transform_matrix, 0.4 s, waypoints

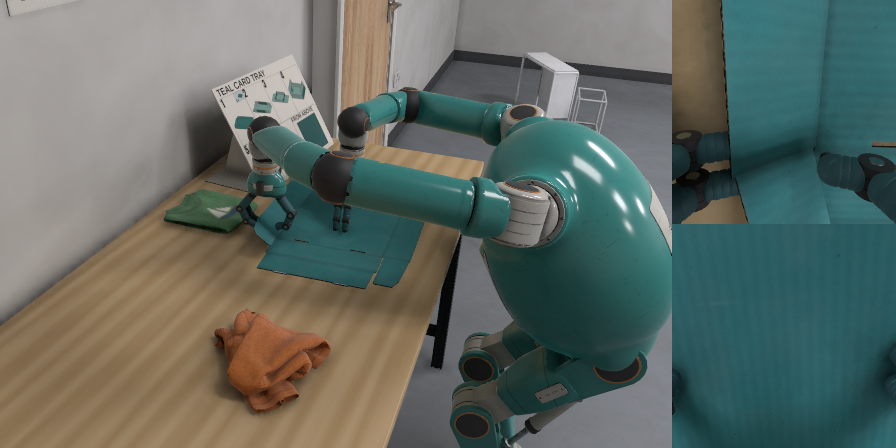R 478 -56 816, 0 0 -100, 1 100 0, 126, tips 0 -76 145, 12 74 146, -12 74 146. L 632 99 823, -1 0 -100, -100 2 1, 39, tips 0 27 129, 12 -29 131, -12 -27 131. Base. Camera 134 1285 1548, 24 -84 -48, -96 -29 3
right matrix: -1.000 0.005 -0.002 0.478 0.005 1.000 0.003 -0.056 0.002 0.003 -1.000 0.816; gripper: 0.126; thumb: 0.000 -0.076 0.145; index: 0.012 0.074 0.146; middle: -0.012 0.074 0.146
left matrix: -0.015 -1.000 -0.011 0.632 -1.000 0.015 0.000 0.099 0.000 0.011 -1.000 0.823; gripper: 0.039; thumb: 0.000 0.027 0.129; index: 0.012 -0.029 0.131; middle: -0.012 -0.027 0.131
base: 0.000 0.000 0.000

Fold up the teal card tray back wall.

right matrix: -1.000 0.007 -0.008 0.478 0.007 1.000 -0.012 -0.056 0.008 -0.012 -1.000 0.806; gripper: 0.118; thumb: 0.000 -0.068 0.148; index: 0.012 0.069 0.148; middle: -0.012 0.069 0.148
left matrix: -0.084 -0.996 0.043 0.623 -0.996 0.084 -0.001 0.100 -0.002 -0.043 -0.999 0.830; gripper: 0.024; index: 0.012 -0.022 0.128
